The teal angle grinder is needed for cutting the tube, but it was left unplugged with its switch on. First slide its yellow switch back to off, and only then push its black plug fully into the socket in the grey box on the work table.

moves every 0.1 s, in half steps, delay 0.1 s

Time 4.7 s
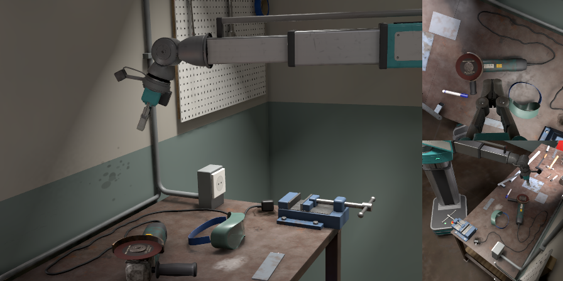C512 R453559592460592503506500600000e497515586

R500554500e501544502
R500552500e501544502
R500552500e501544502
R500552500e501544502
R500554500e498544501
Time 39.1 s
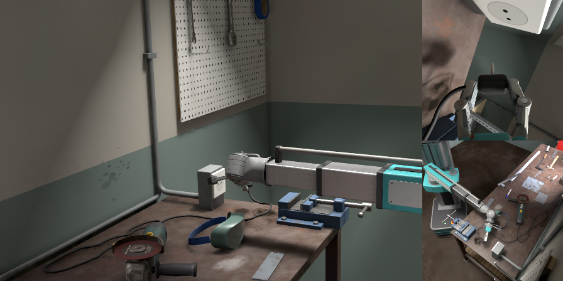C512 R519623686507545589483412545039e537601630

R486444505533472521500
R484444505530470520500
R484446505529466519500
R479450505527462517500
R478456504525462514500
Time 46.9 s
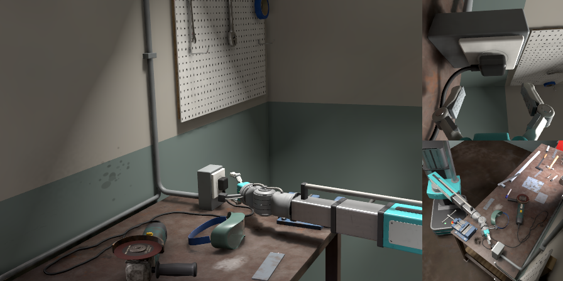C512 R510629688453501588500400501070e554629631

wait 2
R500498500
R500490500e500492500
R500476500e500476500
R500460500e500464500
R500448500e500456500
R500440500e500456500
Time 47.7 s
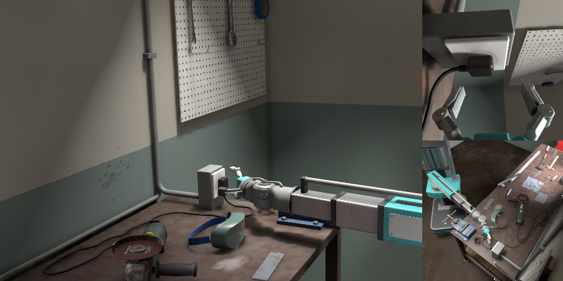C512 R510623689453500588500400501070e554624631

R500446500e500456500
R500450500e500456500
R500450500e502456499
R500450500e502456499
R500454500e502456499
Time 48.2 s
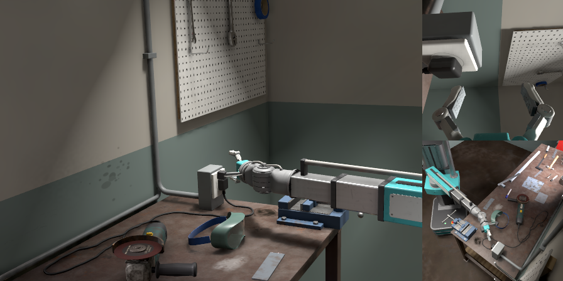C512 R510610689453499588501400499070e554611631

R500466500e502460499
R500482500
hold
R500502500
hold
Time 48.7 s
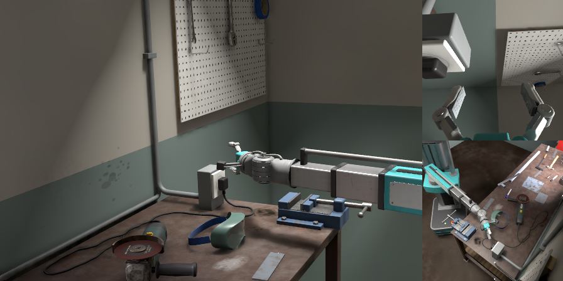C512 R510604689453500588500400501070e554604631

hold
hold
hold
hold
hold
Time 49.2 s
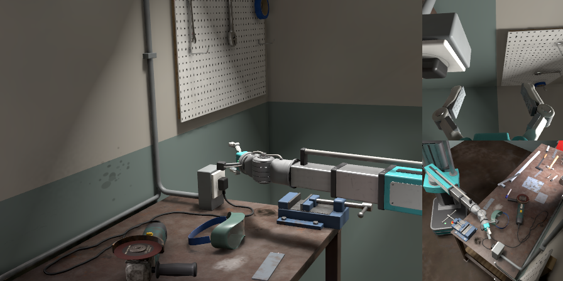C512 R510604689453500588500400501070e554604631

hold
hold
hold
hold
hold
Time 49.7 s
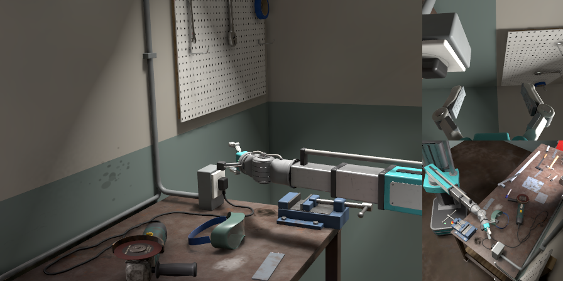C512 R510604689453500588500400501070e554604631

done
